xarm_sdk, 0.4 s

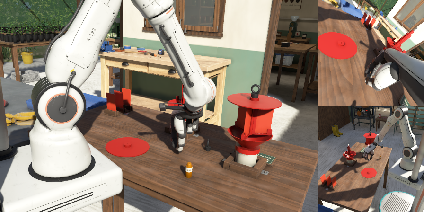R 527 45 901, 3 4 -100, 50 87 5, 12, tips 22 47 177, 34 77 178, 8 83 178, -14 58 85, -30 58 77. Base. Camera -193 -709 1392, 60 74 -31, 78 -62 4
arm.set_servo_cartesian([527.1, 45.1, 901.4, 177.1, 0.3, 150.0])
arm.set_gripper_position(74)
arm.move_thumb(21.7, 46.8, 176.6)
arm.move_index(34.4, 77.2, 177.6)
arm.move_middle(7.9, 82.6, 177.8)
arm.move_ring(-13.6, 57.7, 85.5)
arm.move_little(-30.1, 57.5, 77.4)
base.move(0.0, 0.0, 0.0)

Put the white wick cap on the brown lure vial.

arm.set_servo_cartesian([503.2, -30.9, 947.5, 177.2, 0.0, 153.1])
arm.set_gripper_position(0)
arm.move_thumb(23.1, 65.1, 171.2)
arm.move_index(32.1, 69.2, 174.4)
arm.move_middle(8.2, 71.7, 173.0)
arm.move_ring(-14.2, 59.6, 80.0)
arm.move_little(-30.6, 59.3, 72.4)
